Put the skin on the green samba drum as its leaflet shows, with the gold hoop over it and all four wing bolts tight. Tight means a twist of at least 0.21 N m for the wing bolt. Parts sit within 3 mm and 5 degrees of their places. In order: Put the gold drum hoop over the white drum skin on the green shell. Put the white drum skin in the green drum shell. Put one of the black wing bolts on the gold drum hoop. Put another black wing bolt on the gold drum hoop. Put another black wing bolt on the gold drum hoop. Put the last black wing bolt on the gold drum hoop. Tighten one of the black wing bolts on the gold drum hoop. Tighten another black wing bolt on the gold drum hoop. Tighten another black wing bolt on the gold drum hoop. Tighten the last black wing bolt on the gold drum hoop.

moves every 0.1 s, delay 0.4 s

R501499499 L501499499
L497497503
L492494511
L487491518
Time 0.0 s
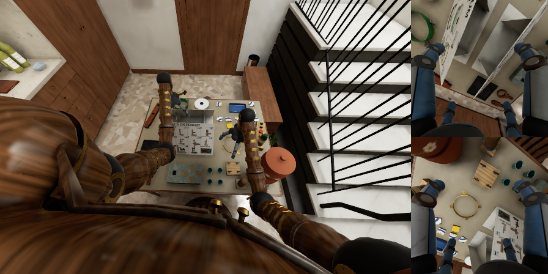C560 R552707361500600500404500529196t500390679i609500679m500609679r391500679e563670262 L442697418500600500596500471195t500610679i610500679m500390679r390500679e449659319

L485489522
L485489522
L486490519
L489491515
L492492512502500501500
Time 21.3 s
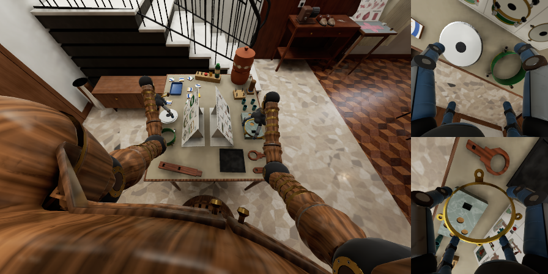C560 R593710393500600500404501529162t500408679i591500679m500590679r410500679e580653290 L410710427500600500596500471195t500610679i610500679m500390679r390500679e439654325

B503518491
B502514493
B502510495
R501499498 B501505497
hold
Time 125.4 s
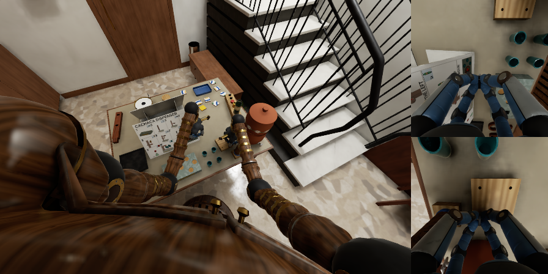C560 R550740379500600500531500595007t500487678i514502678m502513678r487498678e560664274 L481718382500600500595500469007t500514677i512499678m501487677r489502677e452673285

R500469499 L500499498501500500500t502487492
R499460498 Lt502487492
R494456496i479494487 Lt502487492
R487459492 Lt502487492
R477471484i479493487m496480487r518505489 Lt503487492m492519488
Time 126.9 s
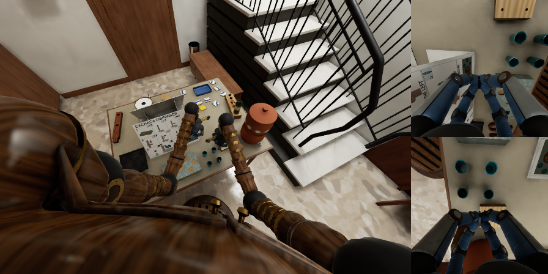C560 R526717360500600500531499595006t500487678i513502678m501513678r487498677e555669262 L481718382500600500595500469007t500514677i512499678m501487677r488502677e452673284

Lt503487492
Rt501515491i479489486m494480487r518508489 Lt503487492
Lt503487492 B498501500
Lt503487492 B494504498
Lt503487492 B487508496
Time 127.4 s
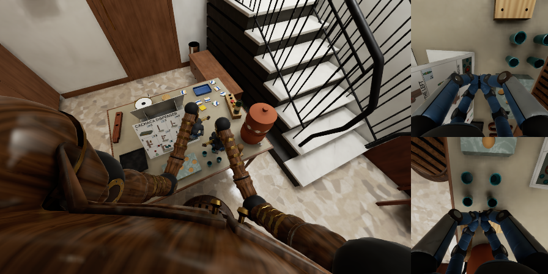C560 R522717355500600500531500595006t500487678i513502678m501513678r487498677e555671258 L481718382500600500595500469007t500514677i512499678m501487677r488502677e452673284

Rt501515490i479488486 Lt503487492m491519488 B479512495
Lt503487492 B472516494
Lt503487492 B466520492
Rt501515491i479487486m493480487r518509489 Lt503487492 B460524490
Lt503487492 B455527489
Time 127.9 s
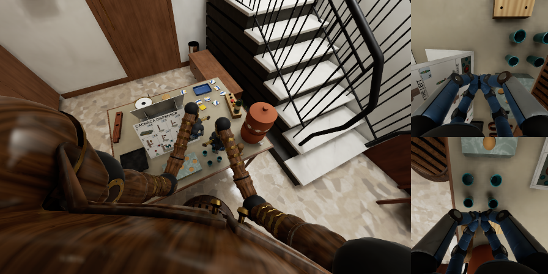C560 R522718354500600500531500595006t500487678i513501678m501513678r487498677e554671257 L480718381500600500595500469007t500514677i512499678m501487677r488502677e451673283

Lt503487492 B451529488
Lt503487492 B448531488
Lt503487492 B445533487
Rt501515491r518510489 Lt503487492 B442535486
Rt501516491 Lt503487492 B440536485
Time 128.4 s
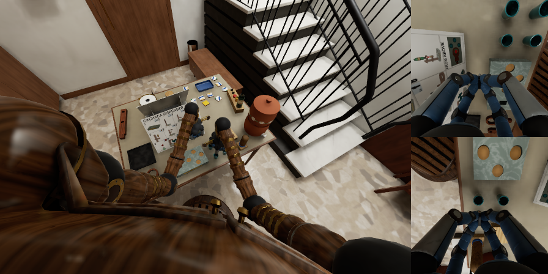C560 R522717355500600500531500595006t500487678i513501678m501512678r487498677e554671258 L480717381500600500595500469007t500514677i512499678m501487677r488502677e451673284

Rt501516491r518511489 Lt503487492 B440536486
Rt501516490m492480487 Lt503487492 B441536486
Rt501515490 Lt503487492 B442535486
Rt501515490 Lt503487492 B444533486
Rt501515490 Lt504487492 B447532487
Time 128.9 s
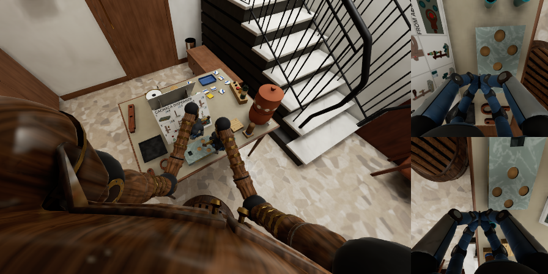C560 R522717355500600500531500595006t500487678i513501678m501513678r487499677e554671258 L481718382500600500595500469007t500514677i512499678m501487677r488502677e452673284

Rt501516490 Lt504487492 B451530488
Rt501516490m491480487 Lt504487492 B455527489
Rt501516490 Lt504487492 B460523491
Rt501516490r518512488 Lt504487492 B466520492
Rt501516490 Lt504487492 B473516493
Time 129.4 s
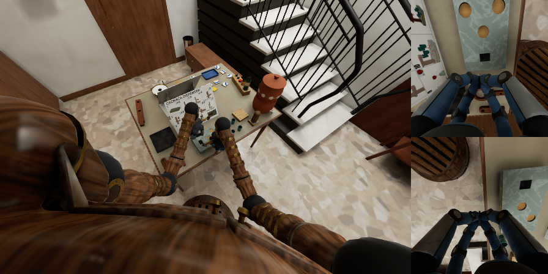C560 R523717355500600500531500595006t500487678i513501678m501513678r487499678e555671259 L481718382500600501595500469007t500514677i512499678m501487677r488502677e452673285

Rt502516490 Lt504487492 B479512495
Rt502516490 Lt504487492 B486508497
Rt502516490 Lt504487492m490519488 B493505498
Rt502516490 Lt504487492 B497503499
Rt502516490m490480487 Lt504487492 B498507498
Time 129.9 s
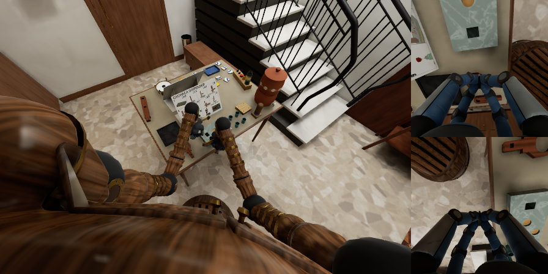C560 R523717356500600500531500595006t500487678i513501678m501513678r487499677e556671259 L482717382500600501595500469007t500514677i512499678m501487677r488502677e453673286

Rt502516490 Lt504487492 B497514497
Rt502516490 Lt504487492 B495522495
Rt502516490 Lt504487492 B492529494
Rt502516490 Lt504487492 B491535493
Rt502516490 Lt504487492 B490540491
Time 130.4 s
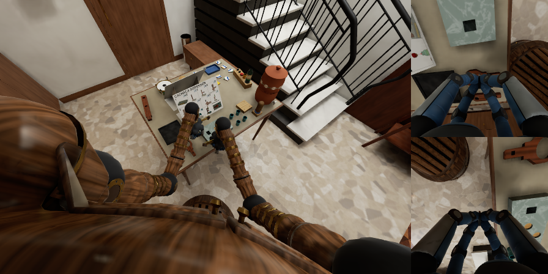C560 R522718355500600500531500595006t500487678i513501678m501513678r487499677e554671259 L481718382500600500595500469007t500514677i512499678m501487677r488502677e451673285

Rt502516490 Lt504487492 B489546490
Rt502516490 Lt504487492 B487551489
Rt502516490 Lt504487492 B487554488
Rt502516490m489480487 Lt504487492 B486557487
Rt502516490 Lt504487492 B485560487
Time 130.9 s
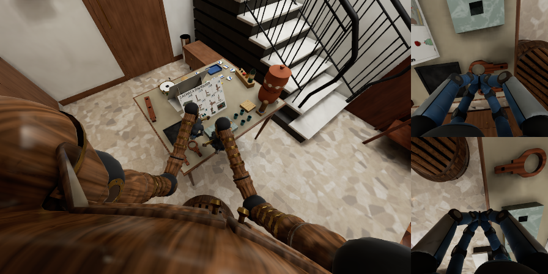C560 R522717355500600500531500595006t500487678i513501678m501513678r487499677e554671259 L481717382500600501595500469007t500514677i512499678m501487677r488502677e452673284

Rt502516490 Lt504487492 B484562486
Rt502516490r518513488 Lt504487492 B485563486
Rt502516490 Lt504487492 B485563486
Rt502516490 Lt504487492 B485562486
Rt502516490 Lt504487492 B485560487
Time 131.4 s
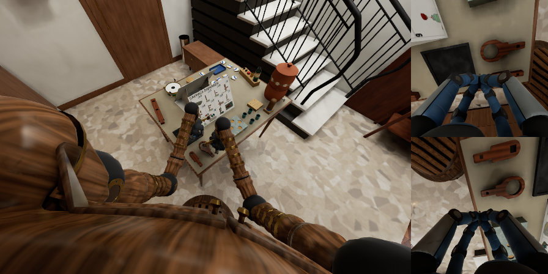C560 R522717355500600500531500595006t500487678i513501678m501513678r487499677e554671258 L481718382500600500595500469007t500514677i512499678m501487677r488502677e452673284

Rt502516490 Lt504487492 B486557488
Rt502516490 Lt504487492 B486554488
Rt502516489 Lt504487492 B487550488
Rt502516489m488480487 Lt504487492 B489546490
Rt502516490 L501499499t504487492 B490541491
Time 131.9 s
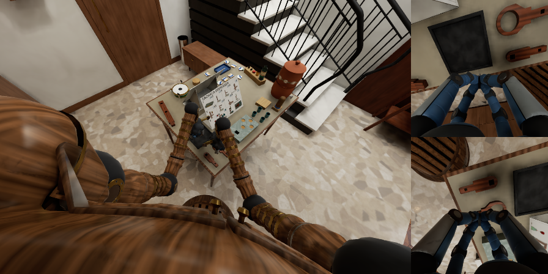C560 R523718355500600500531500595006t500487678i513501678m501513678r487499677e555671258 L481718382500600500595500469007t500514677i512499678m501487677r488502677e452673284

Rt502516490 Lt504487492 B491534492
Rt502516490 Lt504487492 B493528494
Rt502516490 Lt504487492 B495521496
Rt502516490 Lt504487492 B496514497
Rt502516490 Lt504487492 B498507498
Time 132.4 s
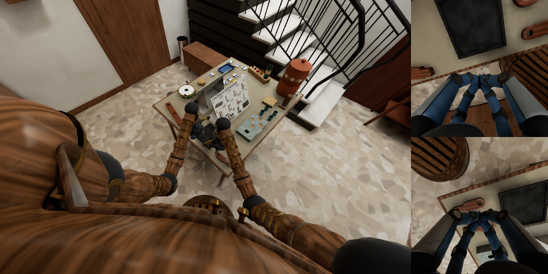C560 R523718355500600500531500595006t500487677i513501678m501513678r487499677e555671258 L481718382500600500595500469007t500514677i512499678m501487677r488502677e453673284

Rt502516490 Lt504487492 B501504499
Rt502516490 Lt504487492 B505507498
Rt502516490 Lt504487492 B508514496
Rt502516490 Lt504487492m489519487 B512522494
Rt502516490 Lt504487492 B517530493
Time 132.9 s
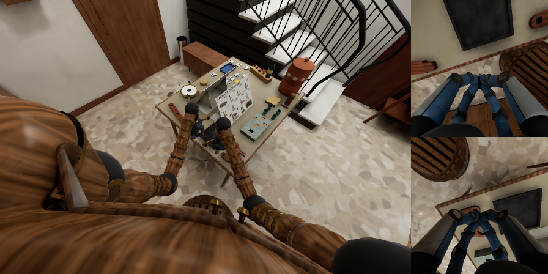C560 R523717355500600500531500595006t500487678i513501678m501513678r487499677e556671258 L482718382500600500595500469007t500514677i512499678m501487677r488502677e453673284

Rt502516490 Lt504487492 B521536492
Rt502516490 Lt504487492 B524541490
Rt502516490 Lt504487492 B527546488
Rt502516490 Lt504487492i479513486 B529550487
Rt502516490 Lt504487492 B531554486
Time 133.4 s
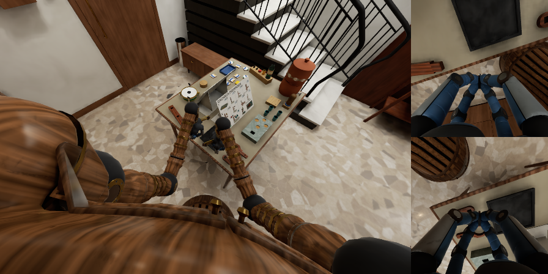C560 R522717356500600500531500595006t500487678i513501678m501513678r487499677e554671260 L480717383500600501595501469007t500514677i512499678m501487677r488502677e451673286

Rt502516490 Lt504487492 B533557486
Rt502516490 Lt504487492 B535559486
Rt502516490 Lt504487492 B535559485
Rt502516490 Lt504487492 B535559485
Rt502516490 Lt504487492 B535559485
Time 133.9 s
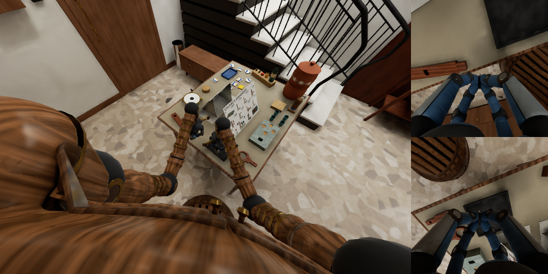C560 R522717355500600500531500595006t500487678i513501678m501513678r487499677e554671259 L481718382500600501595500469007t500514677i512499678m501487677r488502677e452673285

Rt503516490 Lt504487492 B534557485
Rt503516490 Lt504487492 B531554486
Rt503516490 Lt504487492 B529551488
Rt503516490 Lt504487492 B527547489
Rt503516490 Lt504487492 B524541489
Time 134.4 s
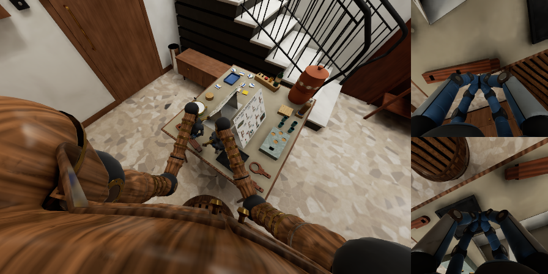C560 R523718355500600500531500595006t500487678i513501678m501513678r487499677e555671258 L481718382500600500595500469007t500514677i512498678m501487677r488502677e452673284

Rt503516489 Lt504487492 B521535491
Rt503516489 Lt504487492 B517529493
Rt503516490 Lt504487492 B513523494
Rt503516490 Lt504487492 B509516496
Rt503516490 Lt504487492 B505508498
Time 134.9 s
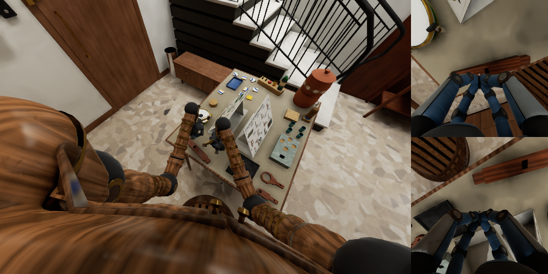C560 R523718355500600500531500595006t500487678i513501678m501513678r487499677e556671258 L481718381500600500595500469007t500514677i512498678m501487677r488502677e453673284

Rt503516490 Lt504487492 B501504499
Rt503516490 Lt504487492 B501507498
Rt503516490 Lt504487492 B503515496
Rt503517490 Lt504487492 B506524493
Rt503517490 Lt504487492 B508532491
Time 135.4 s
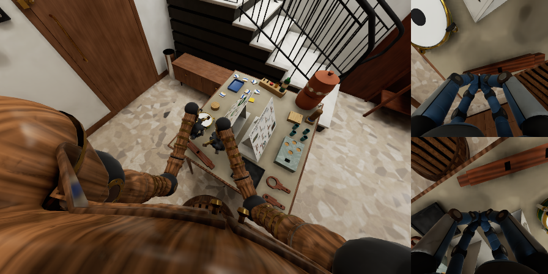C560 R523718354500600500531500595006t500487677i513501678m501513678r487499677e556671257 L482718381500600500595500469007t500514677i512498678m501487677r488502677e453673283

Rt503517489 Lt504487492 B510539490
Rt503516489 Lt504487492 B511545488
Rt503516489 Lt504487492 B512549486
Rt503516489 Lt504487492 B513553485
Rt503516490 Lt504487492 B514557484
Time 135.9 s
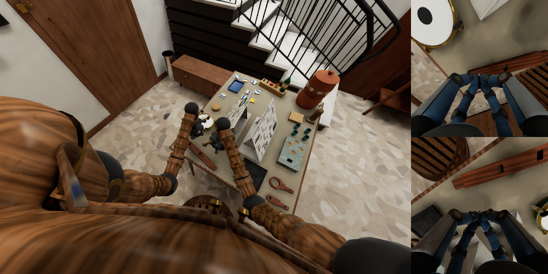C560 R522718356500600500531500595006t500487678i513502678m501513678r487499678e553671259 L480717382500600501595501469007t500514677i512499678m501487677r488502677e451673285

Rt503516490 Lt504487492 B514560483
Rt503516490 Lt504487492 B515561483
Rt503517489 Lt504487492m489519488 B515560483
Rt503517489 Lt504487492 B515559483
Rt503517489 Lt504487492 B514557484
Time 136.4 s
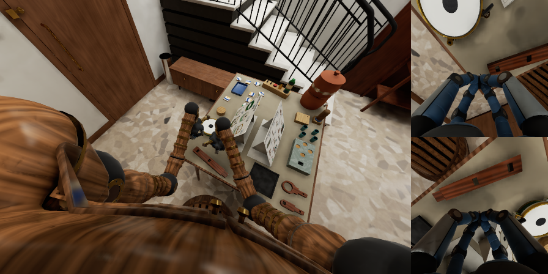C560 R522717355500600500531500595006t500487677i513501678m501513678r487499677e554671259 L481717382500600501595500469007t500514677i512499678m501487677r488502677e451673285

Rt503517489 Lt504487492 B513554485
Rt503517489 Lt504487492 B512549486
Rt503517489 Lt504487492 B511544488
Rt503517489 Lt504487492 B509538490
Rt503517489 Lt504487492 B507531491
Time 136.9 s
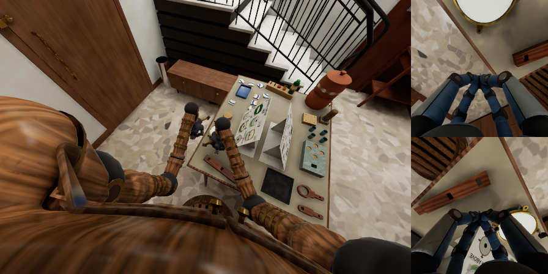C560 R523718355500600500531500595006t500487677i513501678m501513678r487499677e555671258 L481718382500600500595500469007t500514677i512498678m501487677r488502677e452673284

Rt503517489 Lt504487492 B505524493
Rt503517489 Lt504487492 B504516496
Rt503517489 Lt504487492 B502507498
Rt503517489 Lt504487492
Rt503517489 Lt504487492
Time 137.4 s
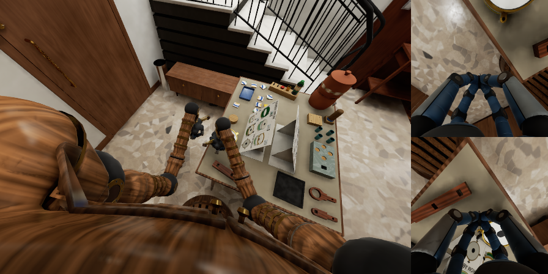C560 R523718355500600500531500595006t500487677i513501678m501513678r487499677e556671258 L482718381500600500595500469007t500514677i512498678m501487677r488502677e453673284

Rt503517489 Lt504487492
Rt503517489 Lt504487492
Rt503517489 Lt504487492
Rt503517489 Lt504487492
Rt503517489 Lt504487492
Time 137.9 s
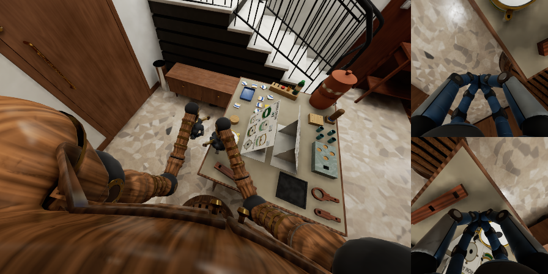C560 R523717355500600500531500595006t500487677i513501678m501513678r487499677e555671258 L481717382500600500595500469007t500514677i512498678m501487677r488502677e452673284

Rt503517489 Lt504487492
Rt503517489 Lt504487492
Rt503517489 Lt504487492
R508499493t503517489 L509499499500504500500t504487492
R518499485t503517489 L521499499500509500500t504487492
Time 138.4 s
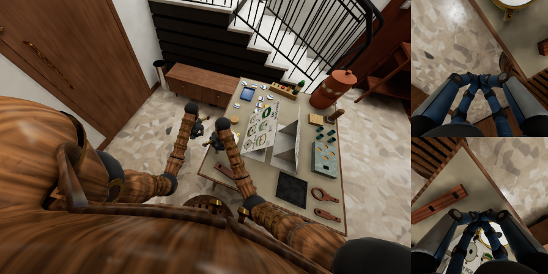C560 R523718355500600500531500595006t500487677i513501678m501513678r487499677e555671258 L481718382500600500595500469007t500514677i512498678m501487677r488502677e452673284

R529500477t503517489 L531499498500513500500t504487492
R536500472t503517489 L536499497500516500500t504487492
R539500470t503517489 L537499497500517500500t504487492
R537500470t503517489 L538498498500517500500t504487492
R534500473t503517489 L537499498500516500500t504487492m488519487
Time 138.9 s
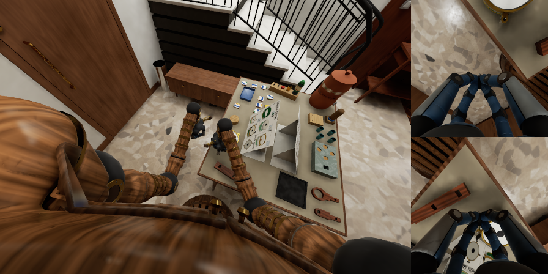C560 R526717352500600500531500595006t500487677i513501678m501513678r487499677e556672255 L485718382500600500593500463007t500514677i512498678m501487677r488502677e453673285

R529500477t503517489 L537499499501516499500t504487492
R523500481t503517489 L536502499500517499500t504487492
R518500485t503517489 L535504498500517500500t504487492
R511500490t503517489 L530510498500516500500t504487492
Rt503517489 L524517499500515499500t504487492
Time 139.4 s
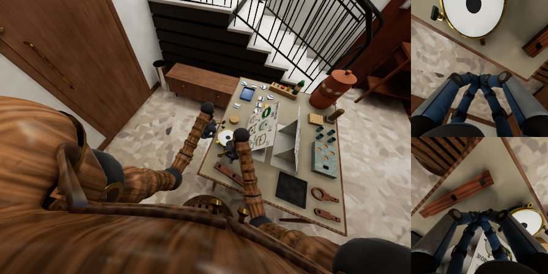C560 R546717337499600501531500595006t500487677i513501678m501513678r487499677e559675237 L505717381499600500577501436007t500514677i512498678m501487677r488502677e458671291

Rt503517489 L514519499500512499500t504487492
Rt503517489 L504518499501509499500t504487492
Rt503517489 L499511499501506499500t504487492
Rt503517489 L499504499t504487492
Rt503517489 Lt504487492
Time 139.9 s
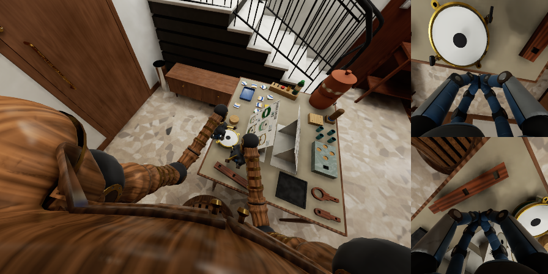C560 R554718331500600500531500595006t500487677i513501678m501513678r487499677e559675230 L522723381499600500553500415007t500514677i512498678m501487677r488502677e463668297

Rt503517489 Lt504487492
Rt503517489 L499499499t504487492
Rt503516489 Lt504487492
Rt503516489 Lt504487492
R499499500t503517489 L498499499t504487492
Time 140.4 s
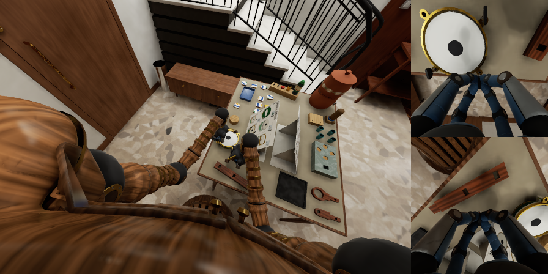C560 R554718331500600500531500595006t500487677i513501678m501513678r487499677e559675230 L524728381500600500545500411007t500514677i512498678m501487677r488502677e463668297

Rt503516489 Lt504487492
Rt503516489 Lt504487492
Rt503516490 Lt504487492
Rt503516490 Lt504487492
Rt503516490 L500500499t504487492
Rt503517490 L500502499t504487492
Rt503517489 L500504499t504487492
Rt503517489 L500505500t504487492
Rt503516489 L500505500t504487492
